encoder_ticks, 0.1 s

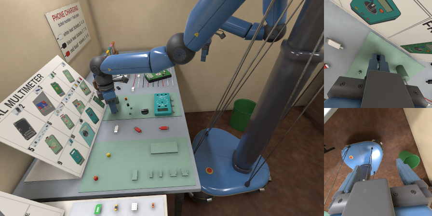R joints 10 -26 131 0 -105 -10, 266 -250 99, 0 0 -100, 0 -100 0, 94. L joints 10 29 54 0 -83 36, 593 309 22, 0 0 -100, 72 -69 0, 9. Torso joints 756. Base. Camera 153 751 509, 30 -70 -65, -93 -36 -4
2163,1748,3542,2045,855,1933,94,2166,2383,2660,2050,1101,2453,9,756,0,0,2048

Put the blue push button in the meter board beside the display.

2164,1747,3543,2045,855,1933,94,2167,2373,2702,2050,1068,2453,6,757,0,0,2048
